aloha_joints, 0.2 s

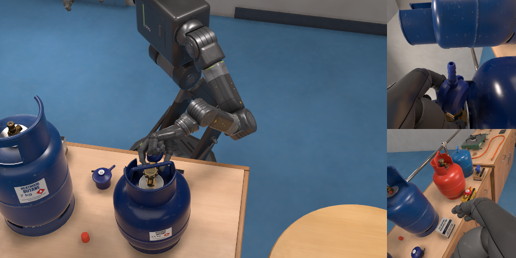R joints 115 31 -50 122 86 -104 141, 329 -24 504, 27 75 -60, 87 -46 -18, 96, tips 15 -12 123, 21 106 124, 4 106 125, -13 107 122, -28 104 102. L joints 0 54 42 115 61 -62 -56, 436 552 296, 66 54 -52, -73 63 -28, 37, tips 15 -21 124, 24 -73 125, 7 -73 125, -10 -39 64, -22 -39 59. Torso joints 385. Camera 948 1391 1621, -40 -51 -76, -80 59 3
[0.003, 0.934, 0.740, 2.006, 1.070, -1.087, -0.972, 0.39, 0.015, -0.021, 0.124, 0.024, -0.073, 0.125, 0.007, -0.073, 0.125, -0.010, -0.039, 0.064, -0.022, -0.039, 0.059, 2.009, 0.549, -0.874, 2.126, 1.494, -1.815, 2.468, 1.00, 0.015, -0.012, 0.123, 0.021, 0.106, 0.124, 0.004, 0.106, 0.125, -0.013, 0.107, 0.122, -0.028, 0.104, 0.102, 0.385]

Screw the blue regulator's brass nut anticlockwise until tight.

[0.007, 1.148, 0.618, 1.992, 1.037, -1.211, -0.940, 0.38, 0.015, -0.020, 0.124, 0.024, -0.073, 0.125, 0.007, -0.073, 0.125, -0.010, -0.039, 0.065, -0.021, -0.039, 0.059, 2.009, 0.550, -0.874, 2.126, 1.494, -1.815, 2.468, 1.00, 0.015, -0.012, 0.123, 0.021, 0.106, 0.124, 0.004, 0.106, 0.125, -0.013, 0.107, 0.122, -0.028, 0.104, 0.102, 0.385]
